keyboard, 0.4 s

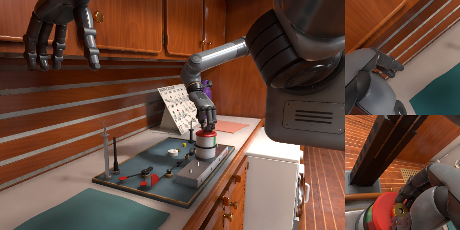R 125 225 892, 0 100 1, 39 1 -92, 20, tips 17 29 123, 25 65 124, 6 65 124, -13 41 58. L -182 -7 447, 0 100 0, 87 0 -50, 96, tips 17 13 122, 29 -106 123, 6 -107 125, -18 -107 121. Base. Camera 390, 0 20 98, 100 1 0

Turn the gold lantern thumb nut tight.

R> d1 e37 z2 thumb -1 -7 1 index 0 4 1 middle 0 3 1
